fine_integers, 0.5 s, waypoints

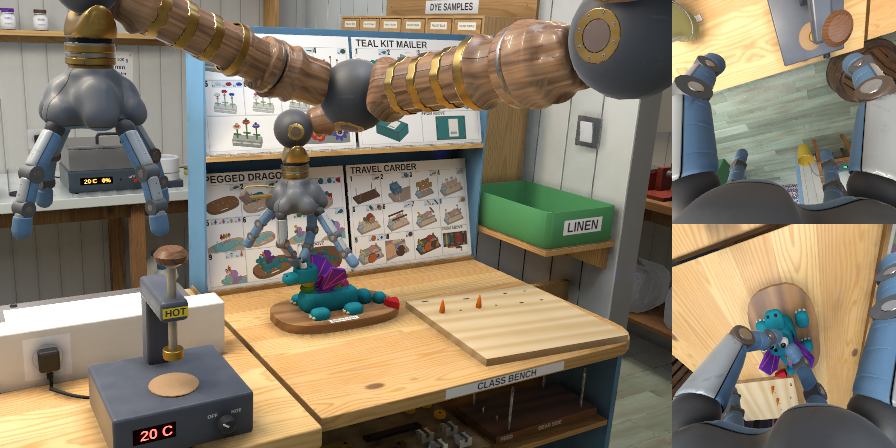R 798 -184 1010, -4 -6 -100, 2 -100 6, 13, tips 0 -17 179, 139 0 163, 0 16 179, -138 0 165. L 676 449 1257, 0 0 -100, 0 -100 0, 195, tips 0 110 179, 110 0 179, 0 -110 179, -110 0 179. Base. Camera -66 1056 1490, 51 -82 -26, -84 -54 4
79824,-18443,100968,30822,294,-622,1272,0,-1653,17857,13928,2,16289,21,1579,17877,-13754,-11,16483,67572,44943,125686,-31408,8,35,19540,0,10975,17884,10975,2,17884,4,-10977,17882,-10978,3,17882,0,0,0

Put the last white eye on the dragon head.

79816,-18488,100864,30818,292,-617,1708,0,-1897,17866,13938,2,16283,22,1879,17878,-13835,-11,16498,67544,44943,125700,-31403,8,24,19540,0,10975,17884,10975,2,17884,4,-10977,17882,-10978,3,17882,1,8,-1
